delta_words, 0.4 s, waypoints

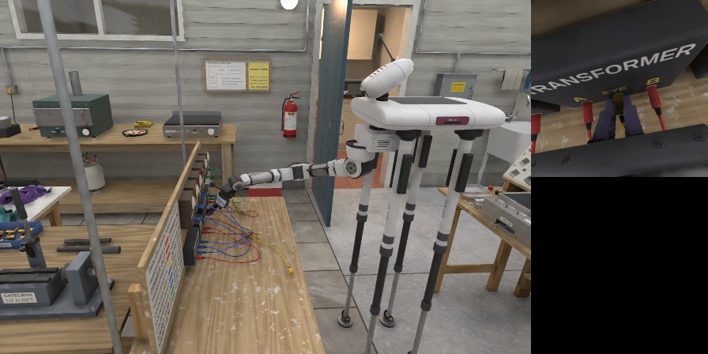R -286 819 1516, -65 76 -5, -5 2 100, 13. Base. Camera 889, 0 37 93, 100 -1 0

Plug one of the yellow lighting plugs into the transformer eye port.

R right 13 up 15 near 2 tipaway 0 open 19 B500500500
